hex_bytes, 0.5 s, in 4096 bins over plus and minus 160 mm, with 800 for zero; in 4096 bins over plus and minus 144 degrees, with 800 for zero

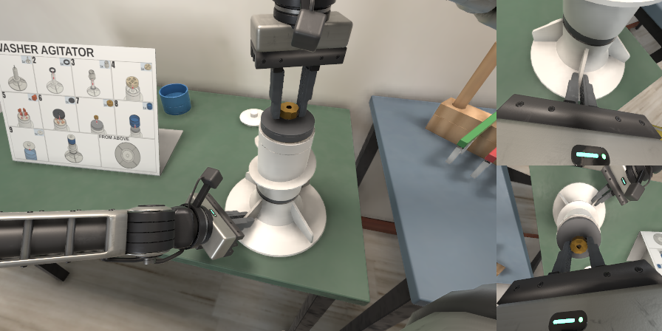R 61 205 320, 0 100 0, -99 0 -14, 29. L -6 432 266, 61 64 47, 61 0 -79, 6. Base. Head -22 46. Camera 471, 0 72 70, 100 0 0

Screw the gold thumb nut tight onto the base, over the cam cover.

8088038018027FFB77C76800800800800800800EF5800800800800800
